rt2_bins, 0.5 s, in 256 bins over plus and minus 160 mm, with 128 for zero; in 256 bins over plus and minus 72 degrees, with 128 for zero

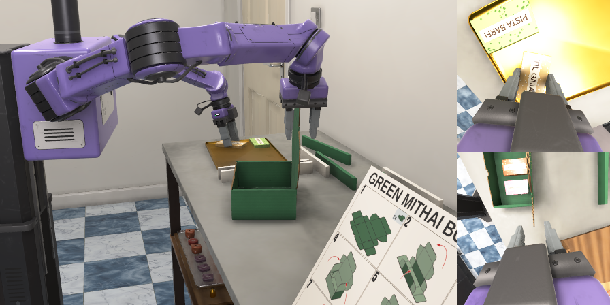R 575 -188 235, 0 31 -95, 100 -1 0, 43. L 466 547 25, 23 -12 -97, -46 -89 0, 55. Base. Camera 347 -1395 539, 5 96 -27, 100 -6 -3

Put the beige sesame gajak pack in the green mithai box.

0 128 128 128 128 128 128 138 133 66 175 128 128 134 113 128 128 128
